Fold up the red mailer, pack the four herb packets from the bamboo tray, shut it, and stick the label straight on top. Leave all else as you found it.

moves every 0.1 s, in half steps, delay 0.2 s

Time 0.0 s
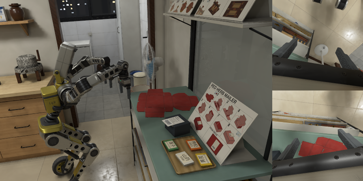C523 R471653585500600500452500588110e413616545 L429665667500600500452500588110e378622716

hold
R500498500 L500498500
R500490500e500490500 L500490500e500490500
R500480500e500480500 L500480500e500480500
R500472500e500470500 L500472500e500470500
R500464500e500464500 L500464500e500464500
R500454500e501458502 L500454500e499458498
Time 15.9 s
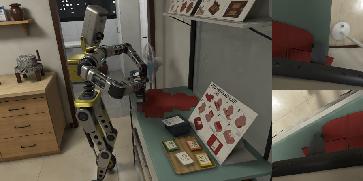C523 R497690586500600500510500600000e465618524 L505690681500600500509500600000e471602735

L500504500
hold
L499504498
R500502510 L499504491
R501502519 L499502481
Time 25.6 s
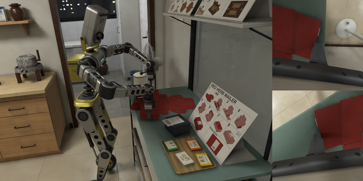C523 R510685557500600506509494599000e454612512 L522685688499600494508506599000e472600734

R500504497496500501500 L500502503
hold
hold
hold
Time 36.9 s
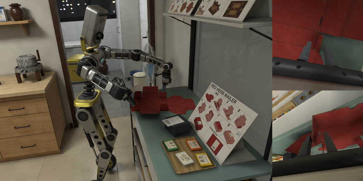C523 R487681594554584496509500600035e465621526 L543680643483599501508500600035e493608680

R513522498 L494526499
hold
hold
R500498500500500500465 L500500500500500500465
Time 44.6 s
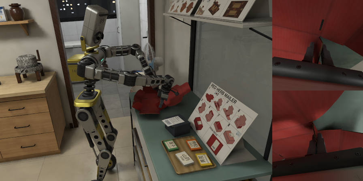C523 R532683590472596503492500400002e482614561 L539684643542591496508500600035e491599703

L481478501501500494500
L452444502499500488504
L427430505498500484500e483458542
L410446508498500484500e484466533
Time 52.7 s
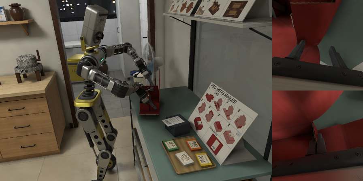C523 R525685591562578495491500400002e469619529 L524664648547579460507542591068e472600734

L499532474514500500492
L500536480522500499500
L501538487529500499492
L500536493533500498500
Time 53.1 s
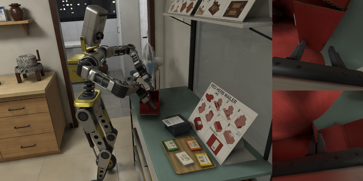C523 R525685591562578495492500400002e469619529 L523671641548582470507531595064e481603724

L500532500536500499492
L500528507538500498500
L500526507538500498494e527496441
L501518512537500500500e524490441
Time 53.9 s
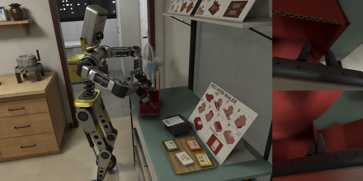C523 R525685591562578495492500400002e469619529 L523680643551585513507480598036e491602702

L503506515508500501490
L503506515504500502490
L502508513507500503490
L502508513510498503490
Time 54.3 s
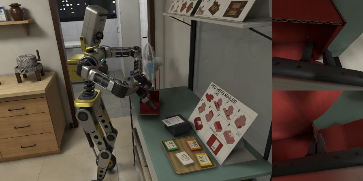C523 R525685591562578495492500400002e469619529 L524680644553582521507471595027e492602697

L501510509508498501490
L501510509508498501490
L501512504507500503491
L501512504505500504492
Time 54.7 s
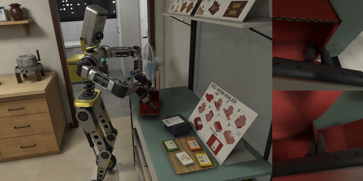C523 R525685591562578495492500400002e469619529 L524679646553582522507470595017e492602698

L501512504505500504492
hold
L501512504511500502500
L502512506521498502500
L502512506524498503510
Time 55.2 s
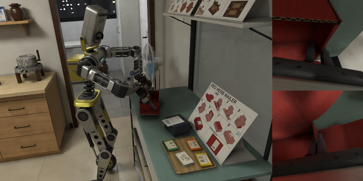C523 R525685591562578495492500400002e468619529 L524679646553582522507470595017e492602698

L502512506518498502500
hold
hold
L501504502494500499500e499496508
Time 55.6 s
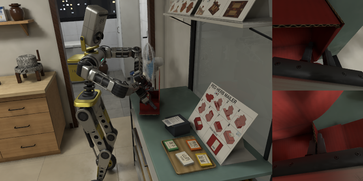C523 R525685591562578495492500400002e468619529 L524681646553579530507461592027e493603693

L501510502477502499500e492498537
L501512502468502496494e486506557
L500514497465502493500e484514556
L500516497467502489495e483514549
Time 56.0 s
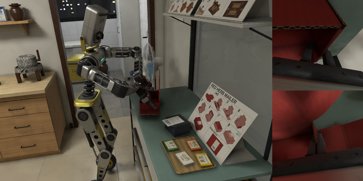C523 R525685591562578495492500400002e468619529 L524682646554582522507470595027e492603700

L499518496471504487500
L499522496477502489497
L500522497
L499520498
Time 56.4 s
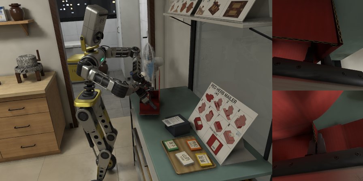C523 R525685591562578495492500400002e468619529 L524685646560580503508490599017e489606707

L500524500
L501526502
L501524502
hold
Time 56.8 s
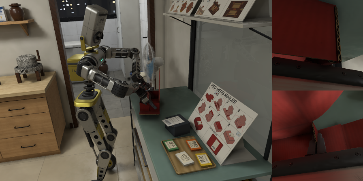C523 R525685591562578495492500400002e469619529 L524687645561579499508495600014e488608709

hold
L501510502497500495503
R500510497499502496528 L503502500494500495486
L503500500
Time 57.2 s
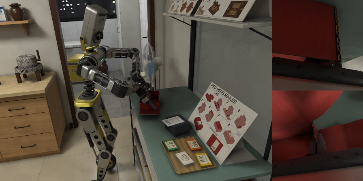C523 R525685591562578495492500400002e469619529 L524687645560580498508496600016e488608709

hold
R502510499500500497500
R497504500
R480472497505508497500
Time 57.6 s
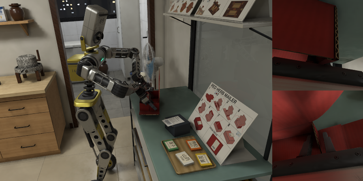C523 R525685591562578495492500400030e468619529 L524686645560580496508499600009e487608711

R460436496514518500500
R460424492533542506500
R463434487553564512497
R466444477558576515500
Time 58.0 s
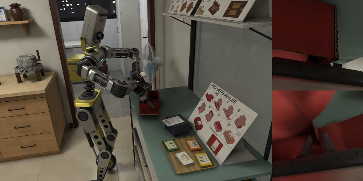C523 R519676591561579496482509402030e466616524 L524686645560580496508499600009e487608711

R468448469557578518500
R470458458554580518495
R476470446553584519489e454492457
R482482437551584520500e450488457
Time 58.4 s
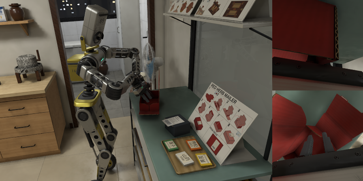C523 R512665586553585499437538432027e460616518 L524686645560580496508499600009e487608711

R488490432547584521495
R494498430542586521500
R499504430541588523496
R504512430539588524500
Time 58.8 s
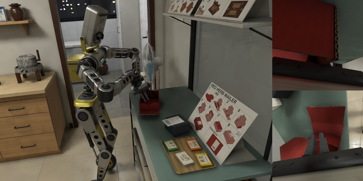C523 R508660571539592504408539508011e446614507 L524686645560580496508499600009e487608711

R509520434535590524495
R510536446530590525500
R508552460529590526500
R505562477524592527500
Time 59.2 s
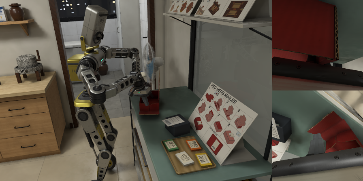C523 R509663557527596508433512573000e440615504 L524686645560580496508499600009e487608711

R506568491521588526500e512524513
R504568502515570521500e513524515
R502562506508546514500e513522515
R499538506503524508500e507516510
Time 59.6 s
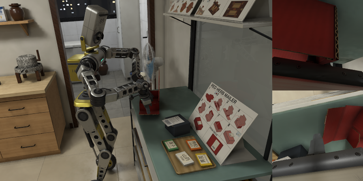C523 R510675552515598512485490598000e441619506 L524686645560580496508499600009e487608711

R500514503
hold
hold
R500500514
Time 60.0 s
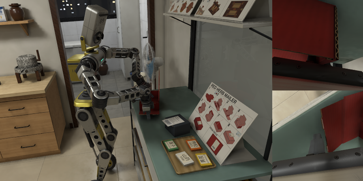C523 R510684553511599513509486599000e443622508 L524686645560580496508499600009e487608711

R500498527502502499500
R504484526507502495500
R511468522510502490500
R514456530515502487500
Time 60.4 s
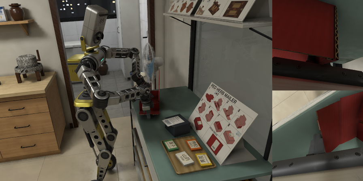C523 R510683557512598514509485598000e443623509 L524686645560580496508499600009e487608711

R513452535518502484500
R511452543520504483500 L502502499
R512454551520506483500
R514458557520506483500
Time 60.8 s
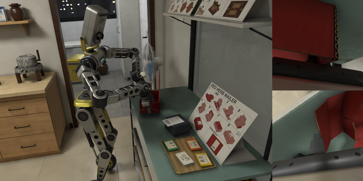C523 R512673563522594525509473596000e441622507 L524686645560580496507499600009e487608711

R516466557517506483520
R516476553512506482500
R514482547506508481538
R513490545502508482500
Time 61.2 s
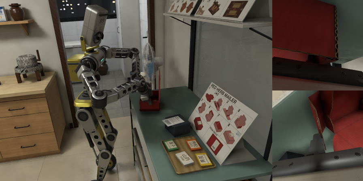C523 R515665575536586535508459591019e442623508 L524686645560580497507499600009e487608711

R513500545498508484515
R512508541500508486500
R508512536499506488509e516516518
R506514533495502493500
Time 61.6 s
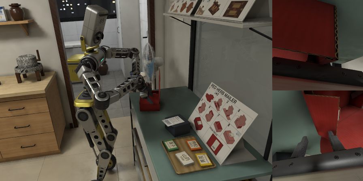C523 R518663585549581533508458590060e445628512 L524686645560580496507499600009e487608711

R504518534492500499504
R505526531488500501500
R503532528486500500491
R501534522480500502500
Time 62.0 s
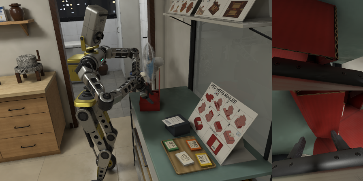C523 R519666592553580529508461592072e451631518 L524686645560580496508499600009e487608711

R500536517471500504484
R500536507465500503500
R502532499464500504491
R500528493464500504500
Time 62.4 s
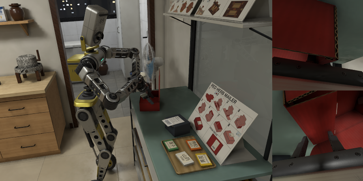C523 R520673596552584517509475596056e456634525 L524686645560580496508499600009e487608711

R499526491464498504494
R499518488464498504500
R498516487464500504496
R500510486464500504500e527492537
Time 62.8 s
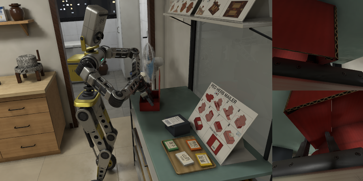C523 R520679595550586491509506599042e464634535 L524686645560580496508499600009e487608711

R500508486466500504490e526490536
R500504483478502501484
R500506483491500501500
R501506484494500502490
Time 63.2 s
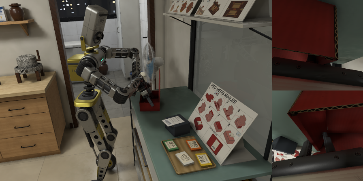C523 R519680593548583470508530595031e469633541 L524686645560580496508499600009e487608711

R501508487492502503490
R500508490492502503490
R500510490492502503490
R501510492492502503490
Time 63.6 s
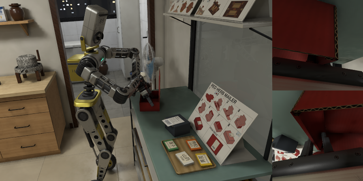C523 R519679591548583471508529595023e468633539 L524686645560580496508499600009e487608710

R501512494491502504491
R500512497492500503492
R500512497494500502492
R500512497495502503492
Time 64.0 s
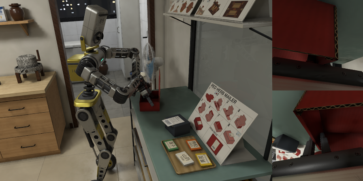C523 R519679591548582470508530595016e468632540 L524686645560580496508499600009e487608710

hold
hold
R502512496485500503500
R501512494476500505510
R501512494478502504500
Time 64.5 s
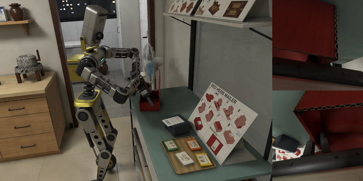C523 R519679591548582469508531595017e468632540 L524686645560580496508499600009e487608711

hold
hold
R500500500500500500500
R500506500513500498500
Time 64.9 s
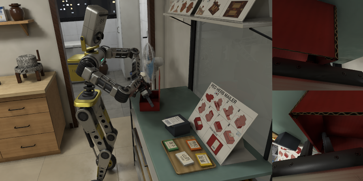C523 R519681590547579461508540591026e470633543 L524686645560580496508499600009e487608711

R500512497528498495495
R500514500533498488500
R501514504533498484492
R501516504530498483500
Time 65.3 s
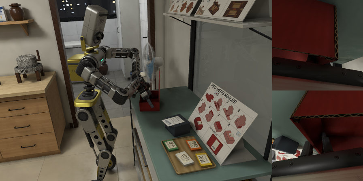C523 R519682590551582475509524597021e465634537 L524686645560580496508499600009e487608711

R501524504524498483500e468510466
R501524504513498488500
R500520503
R500522500
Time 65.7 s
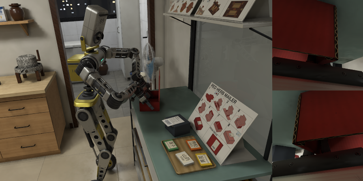C523 R520686591561579490509505599016e459636530 L524686645560580496508499600009e487609711

R499526498500500500500
R499524498
hold
hold
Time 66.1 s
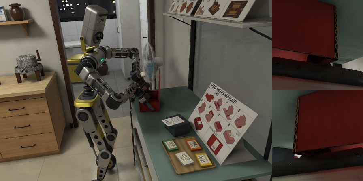C523 R520687591560579492508504600016e459637530 L523686645560580496507499600009e487608710

hold
R500508497504502495514 L506500501499502496521
R497492500509502496500 L501494502497502495500
R480468500 L484470502e497484512
